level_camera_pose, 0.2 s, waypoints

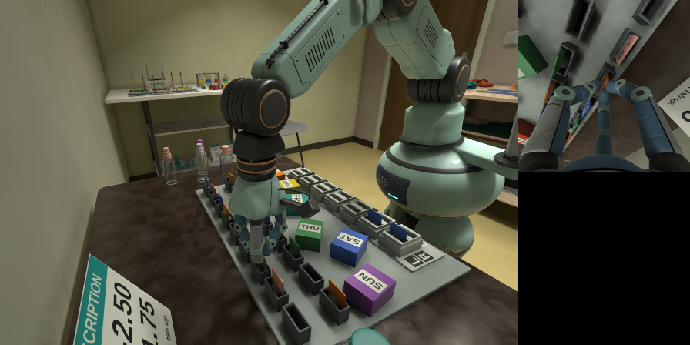R -7 312 369, 0 100 0, -91 0 -42, 4, tips 0 -12 147, 9 5 147, -7 5 147. Base. Camera 376, -1 40 92, 100 3 0
R498578342500600500409500458004t500500500i500500500m500500500 B500500500

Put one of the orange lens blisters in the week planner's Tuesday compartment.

R498570342500600500409500458000t500508497i493495497m506496495 B499500500
